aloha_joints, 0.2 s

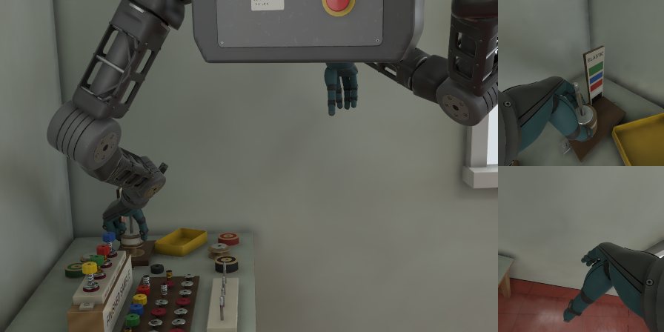R joints 42 2 -56 96 5 -96 56, 525 74 367, 0 0 -100, 100 0 0, 96, tips 15 -12 123, 21 106 124, 4 106 125, -13 107 122. L joints -22 27 7 88 -16 -49 114, 368 556 66, 41 -2 -91, -3 -100 1, 49, tips 15 -12 124, 24 -76 126, 6 -77 125, -10 -40 64. Torso joints 595. Base. Camera -1081 -275 591, 92 33 -21, 33 -94 -3
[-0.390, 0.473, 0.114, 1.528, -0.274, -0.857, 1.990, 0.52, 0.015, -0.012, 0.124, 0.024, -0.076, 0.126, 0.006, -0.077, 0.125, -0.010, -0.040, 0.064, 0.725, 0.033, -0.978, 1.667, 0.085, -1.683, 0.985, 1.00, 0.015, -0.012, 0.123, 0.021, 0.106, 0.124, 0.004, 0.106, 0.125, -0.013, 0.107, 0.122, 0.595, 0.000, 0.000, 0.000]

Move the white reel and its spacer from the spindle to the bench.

[-0.402, 0.482, 0.119, 1.552, -0.261, -0.872, 1.985, 0.36, 0.016, -0.024, 0.123, 0.023, -0.070, 0.125, 0.006, -0.070, 0.124, -0.010, -0.040, 0.061, 0.725, 0.033, -0.979, 1.666, 0.084, -1.682, 0.986, 1.00, 0.015, -0.012, 0.123, 0.021, 0.106, 0.124, 0.004, 0.106, 0.125, -0.013, 0.107, 0.122, 0.596, 0.000, 0.000, 0.000]
